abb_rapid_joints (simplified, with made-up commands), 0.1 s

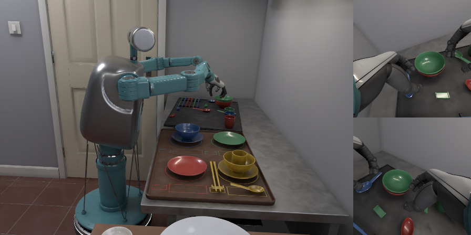R joints 109 -12 -86 57 58 -69 93, 644 172 112, 3 39 -92, 98 -18 -4, 44, tips 15 18 124, 21 76 125, 4 77 125. L joints 105 60 -82 85 91 -57 33, 656 305 113, -3 -39 -92, -100 0 4, 44, tips 15 -17 124, 21 -76 125, 4 -76 125. Torso joints 157. Base. Camera 147 -1453 553, 14 93 -34, 99 -14 3
T_ROB_R: MoveAbsJ [108.9,-12.4,-86.2,56.6,58.0,-69.3,92.6], v10, fine, tool0;
T_ROB_R: g_MoveTo 43.9;
T_ROB_R: Set_thumb [15.1,17.6,124.0];
T_ROB_R: Set_index [21.5,76.3,125.4];
T_ROB_R: Set_middle [4.0,76.6,125.3];
T_ROB_L: MoveAbsJ [105.2,59.6,-81.6,84.8,91.4,-56.8,32.7], v10, fine, tool0;
T_ROB_L: g_MoveTo 43.9;
T_ROB_L: Set_thumb [15.2,-17.4,124.5];
T_ROB_L: Set_index [21.1,-76.3,125.4];
T_ROB_L: Set_middle [4.2,-76.3,125.1];
Set_torso [156.5];
Set_base [0.0,0.0,0.0];

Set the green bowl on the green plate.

T_ROB_R: MoveAbsJ [109.1,-12.3,-86.2,57.1,58.0,-69.5,92.9], v300, fine, tool0;
T_ROB_R: g_MoveTo 44.2;
T_ROB_R: Set_thumb [15.3,17.4,123.9];
T_ROB_R: Set_index [21.4,76.9,125.4];
T_ROB_R: Set_middle [4.0,77.2,125.3];
T_ROB_L: MoveAbsJ [105.2,59.9,-81.5,85.2,91.3,-56.9,32.8], v300, fine, tool0;
T_ROB_L: g_MoveTo 44.0;
T_ROB_L: Set_thumb [15.3,-16.8,124.5];
T_ROB_L: Set_index [21.1,-76.5,125.3];
T_ROB_L: Set_middle [4.2,-76.2,125.1];
Set_base [43.4,-6.7,0.0];
